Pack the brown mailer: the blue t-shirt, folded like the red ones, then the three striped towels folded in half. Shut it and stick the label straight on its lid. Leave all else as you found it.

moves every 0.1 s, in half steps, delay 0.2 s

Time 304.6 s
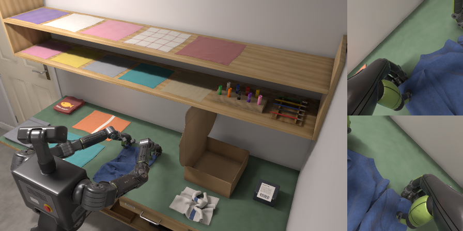C535 R467835613500600501537499593031t514523624i521569625m504570625r487569622l472571610e457781512 L420836637502600503443503418013t516463621i521437624m504432624r488433622l472432609e345785568

Rt503515497i500494499m500498499 L497498496t500496499i500504499m500504499r500504500l500503500
R499506493t503517496i500493498m500496499r500499500 L497498496503500499500t500496499i500503500m500503500
R498506495i500495499r500499500l500499500 L497498496t500496499i500503500m500503500r500502500l500502500
Rt502510498i500496500m500497500r500497500l500497500 L497498496i500503500r500502500l500502500
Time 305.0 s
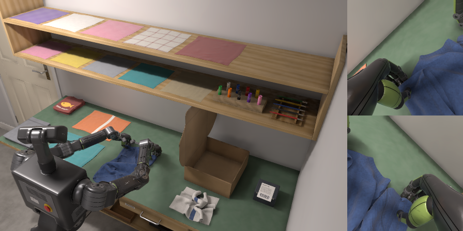C535 R467835612500600502537498593021t514530623i521564624m504568624r487565622l472567610e458782511 L420836636502600503443504418005t516459620i521441623m504437623r488438622l472436609e344785568

Ri500497500m500497500 Lt500495499i500504499m500503500r500502500l500502500
Rt501506499i500497500m500497500r500497500l501497500 Li500505499r500503500l500502500
Rt501506498i500496499m500496499r500497500l501497500 Ll500502500
Rt501506498i500496499r500497500l500497500 Lt500497499i500504499r500502500l500502500
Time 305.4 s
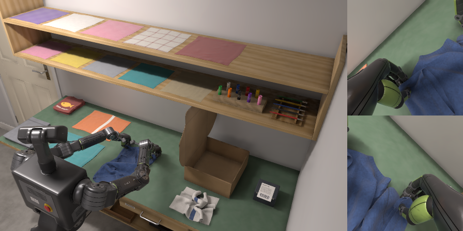C535 R467835612500600502537498593008t516539621i521559624m504564624r487563622l472565610e458783511 L419836636502600504443505418003t516458621i521441624m504439624r488440622l472438609e343786568

Rt501506498m500497499r500497500l500497500 Lt500500501i500502500r500502500l500502500
Rm500498500 Lt500502501i500501500
Ri500497499m500498500 Lt500504502m500500501l500501500
Rr500499500l500499500 Lr500502500l500502500
Rt500503499r500499500 Lt499504502i500500501
Rt500502500i500498500l500499500 Lt499504501
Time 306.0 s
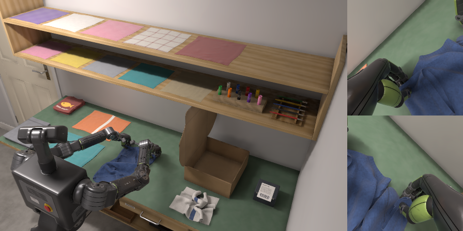C535 R467835612501600502537498593002t516542621i521558624m504560624r487558622l473560610e458783511 L419836636503600504443505418005t516461623i521441625m504440625r487444622l472443609e343786568

Rt500500501m500500501
Rt500499501i500499500r500499500 Li500501500m500501500r500501500l500501500
Rt500498501r500498500l500499500
Rt500498501l500498500
Rt500502500i500497500m500499500 Lt499503501r500499500l500499500
Rt501506498i500496499m500498499 Lt499502501m500502500r500496500l500496500
R498502495t501508497i500495498m500497499 Lt500499500i500503499m500501500r500501500l500501500
Rt501508497i499494498m500497499r500499500l500499500 Lt501492498i499507498m500503499
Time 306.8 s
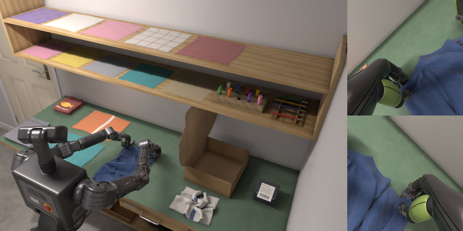C535 R467835612501600503537497593002t516541622i521557624m504560624r487556622l473558610e458783511 L419836636503600504443504418006t516462623i521442625m504440625r487444622l472443609e343786568

Lt501487496i499510497m501504499
Lm501504498
Rt501508497 Lt501488496r500502499l501501500
R500500496m500498500r500499500 Li500509497m500504499l500502500
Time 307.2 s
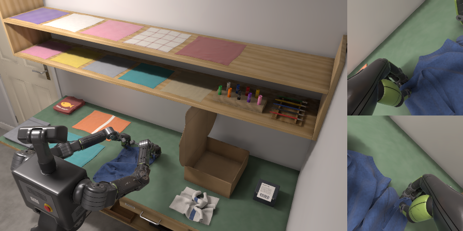C535 R466835612500600503537498593000t516542621i520557624m504558624r487555622l472557610e459783511 L419836636502600504443504418001t515459623i521444625m504443624r487447622l472445609e343786568

hold
Ri500493498 Lr500501500l500501500
Rm500498499l500499500 Lt501488495i499510496r500501500l500501500
Rt501508497 Lt501487495
Rt501509497r500499500 Lm500504498r500501500
Rm500498499
hold
Ri500492497l500499500
R500496496501500498500m500497499 L497494498
R501488494 L495484497503500499500
R503472490506500497500e522498489 L493468496505500498500
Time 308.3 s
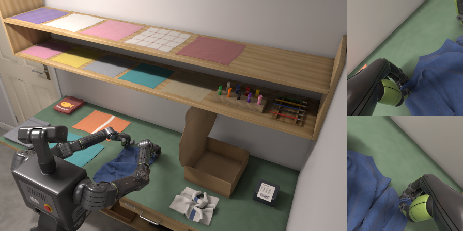C535 R467835612501600503537497593000t516543622i521557625m504557624r487554622l472555610e459783510 L419835636502600504443504418000t515459623i521444625m504444625r487449621l472447609e343786568

R505452487509500496500t501509497 L490448494506500497500i499510497e473492512
R504436480510500494500r500499500 L483432493509500496500e463490514
R504428477513500493500 L481422489512500495500e462492511
R503426474513500493500 L480420487513500493500e461494508
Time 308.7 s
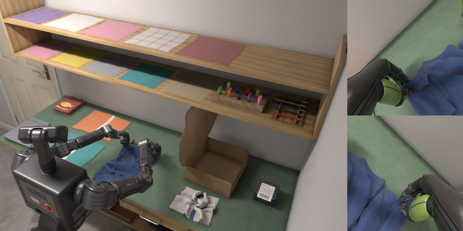C535 R468826610504600508537491592000t516543622i521557625m504556624r487554622l472555610e465783505 L417826636504600509443510418000t515459623i521444626m504444625r487449621l472447609e336785570

R505428471513498493500 L477422483513500493500r500501500e461494508
R502430467513498493500 L477424480513500493500e459494507
R501430462514498492500 L474424476513500493500
R500430459514498492500 L472424473514500492500
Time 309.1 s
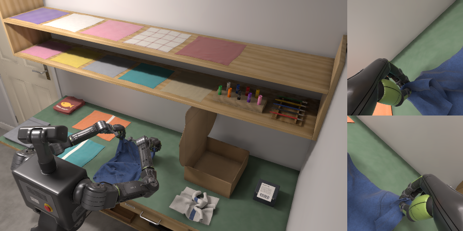C535 R469811604509598519536479591000t516543622i521557625m504556624r487553622l472555610e473783498 L413809632509598519444521420000t515459623i521444626m504444625r487450621l472447609e327784572

R499430456513498493500 L470426472514500492500
R497432455511498492500 L471426470513500493500
R495434456511498492500 L472426468513500493500
R493434455513498493500 L473428467513500493500
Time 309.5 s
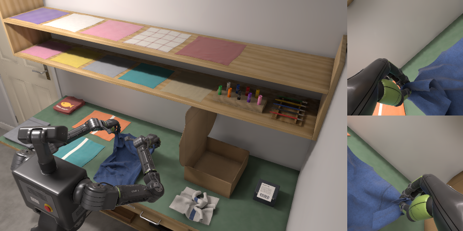C535 R469796595515595529533468589000t516544622i521557625m504555624r487553622l472555610e480782490 L407793627515595529445532423000t515459623i521444626m504444625r487450621l472447609e318783572

R493434455514498492500 L474428465513500493500
R492432457514496492500e524482474 L475426463513500493500e476480505
R489432457511496492500 L474426465513500493500
R488432459513498493500i499491497 L477428467513500493500
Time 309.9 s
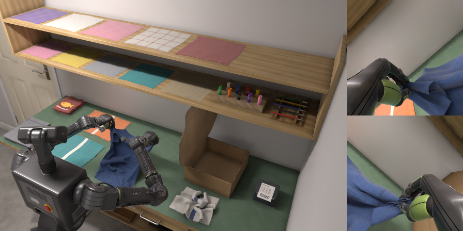C535 R468781586520590539529457585000t516544622i521557625m504555624r487553622l472555610e485780483 L402778620520590538447543427000t515459623i521444626m504444625r487450621l472447609e312780573

R486432463513500493500 L480430466513500493500
R486432463513500493500 L480428466513500493500
R486432463513500493500t501509497 L478426465513500493500
R486432463513500493500l500499500 L479428463513500493500
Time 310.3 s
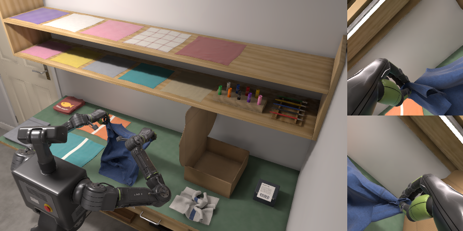C535 R465766578524585548526447581000t516543622i521557625m504555623r487553622l472555610e488776480 L398762613524585547450553431000t515459623i521444626m504444625r487450621l472447609e310776574

R486432463514500492500 L479428463515500494500
R485432462514500492500t501509496m500498500r500499500e512472500 L479428463515500494500e497468510
R485432462513500493500i499490497 L478428465513500493500
R485432462513500493500 L479428463513500493500
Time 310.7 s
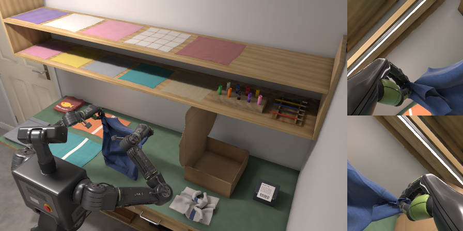C535 R463752570528578556523438575000t516544622i521558625m504555624r487553622l472554610e490772480 L394747606528578556452562438000t515459623i521444626m504444625r487450621l472447609e309770576

R482432463513500493500t501510496 L479430463513500493500
R483436465513500493500l500499500 L483432465513500493500
R485444469510500494500m500498499 L483440470510500494500
R489456475507500495500 L486456476509500496500
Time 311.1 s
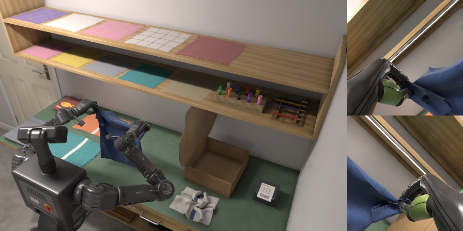C535 R459737563532570563520430568000t516543622i521557626m504554624r487552622l472554610e491766481 L390731598532571563456570444000t515459623i521444626m504444625r487450621l472447609e311763579

R491470483r500499500 L491470483506500497500
R496484491503500499500 L496484491
L498492495
R499498497
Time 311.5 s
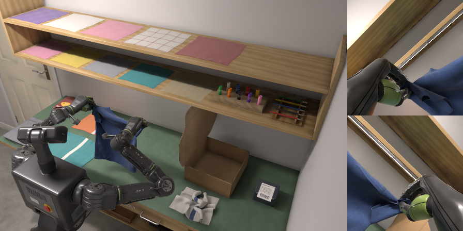C535 R458731559533567566518427566000t516543622i521557626m504554624r487551622l472553610e492763483 L388724595534567566458573447000t515459623i521444626m504444625r487450621l472447609e312760580

hold
hold
hold
hold
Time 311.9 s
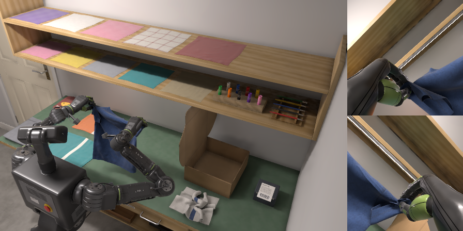C535 R458731559533567566518427565000t516543622i521557626m504554624r487551622l472553610e492763482 L388724595534567566457573447000t515459623i521444626m504444625r487450621l472447609e312760580

hold
hold
hold
hold
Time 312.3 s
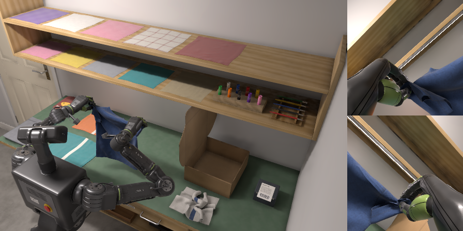C535 R458731559533567566518427565000t516543622i521557626m504554624r487551622l472553610e492763483 L388724595534567566457573447000t515459623i521444626m504444625r487450621l472447609e312760580

hold
hold
hold
hold
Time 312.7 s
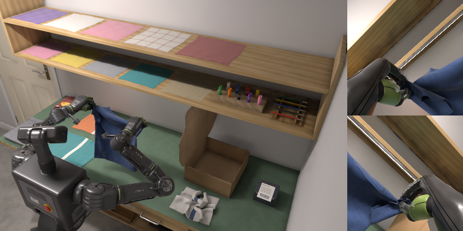C535 R458731559533567566518427565000t516543622i521557626m504554624r487551622l472553610e492763483 L388724595534567566457573447000t515459623i521444626m504444625r487450621l472447609e312760580

hold
hold
hold
hold
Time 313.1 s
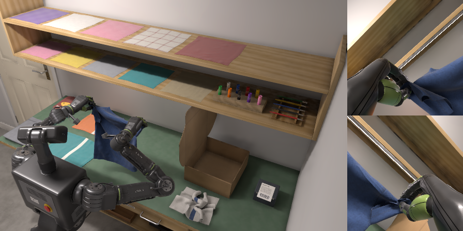C535 R458731559533567566518427565000t516543622i521557626m504554624r487551622l472553610e492763483 L388724595534567566457573447000t515459623i521444626m504444625r487450621l472447609e312760580

hold
hold
hold
hold
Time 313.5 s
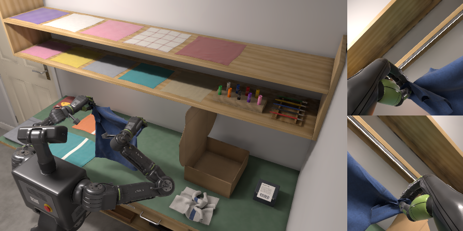C535 R458731559533567566518427565000t516543622i521557626m504554624r487551622l472553610e492763483 L388724595534567566457573447000t515459623i521444626m504444625r487450621l472447609e312760580

hold
hold
hold
hold
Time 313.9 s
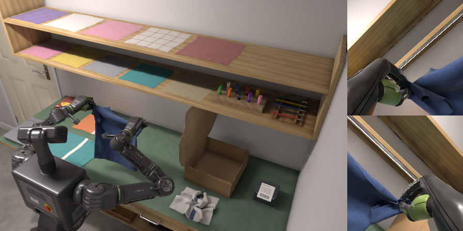C535 R458731559533567566518427565000t516543622i521557626m504554624r487551622l472553610e492763483 L388724595534567566457573447000t515459623i521444626m504444625r487450621l472447609e312760580

R499504493 L499506493499500502500
R501512487496502503500 L500516488496500503500
R504526477492502507500 L502530480491500504500
R507538472488504509500 L503542474487500507500
R509548471487504511500e506514469 L507554474484500507500
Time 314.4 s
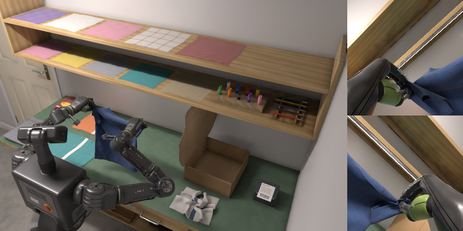C535 R458733558533569565520428567000t516543622i521557626m504554624r487551622l472553610e492764480 L388727593533569565457572445000t515459623i521444626m504444625r487450621l472447609e313761580

R511554476484504512500e508516465 L509560480483500509500
R512556486485504510500e503520470 L511560492483500509500
R513554498489504508500e500524475 L512556502487500507500
R516552513491504509500e497524480 L516556516490500506500
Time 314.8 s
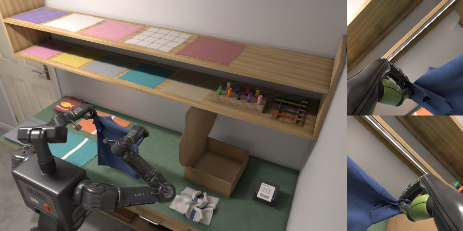C535 R460745552529578556527437573000t516543622i521557626m504554624r487551622l472553610e494768474 L390740589528578556453562438000t515459623i521444626m504444625r487450621l472447609e315766579

R520550525492504507500 L521554528491500504500
R524550534492504507500 L526552540491500504500
R528552541492504507500 L529552546493500505500e490524492
R529548546494504506500 L532550550494500503500
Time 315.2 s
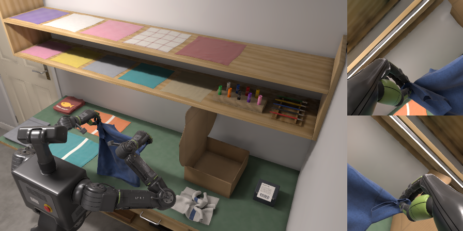C535 R465757556526583549533444577000t516543622i521557625m504554624r487551622l472553610e493773470 L394752593525583550450555433000t515459623i521444626m504444625r487450621l472447609e314772576

R532548550494504506500 L532550554492500502500
R532546550492504507500 L533548555491500504500
R528546548492504507500 L532546554493500505500
R528544545494504506500 L532546550494502503500
